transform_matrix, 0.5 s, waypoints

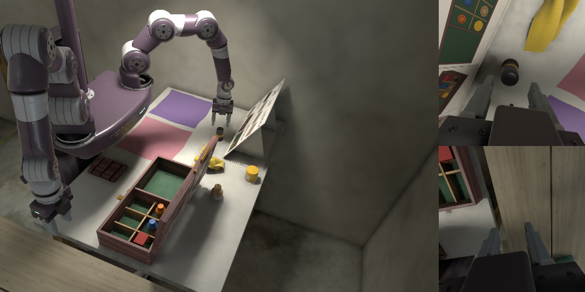R 186 -435 244, 0 -1 -100, 1 -100 1, 42. L 371 400 102, 0 -1 -100, -94 -34 0, 58. Base. Camera 718 -823 1060, -20 73 -66, 93 35 11
right matrix: 1.000 0.006 -0.001 0.186 0.006 -1.000 -0.007 -0.435 -0.001 0.007 -1.000 0.244; gripper: 0.042
left matrix: 0.343 -0.939 0.004 0.371 -0.939 -0.343 -0.007 0.400 0.008 -0.001 -1.000 0.102; gripper: 0.058
base: 0.000 0.000 0.000

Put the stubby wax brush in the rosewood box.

right matrix: 1.000 0.006 -0.001 0.186 0.006 -1.000 -0.006 -0.435 -0.001 0.006 -1.000 0.244
left matrix: 0.343 -0.939 0.007 0.372 -0.939 -0.343 0.000 0.406 0.002 -0.006 -1.000 0.098
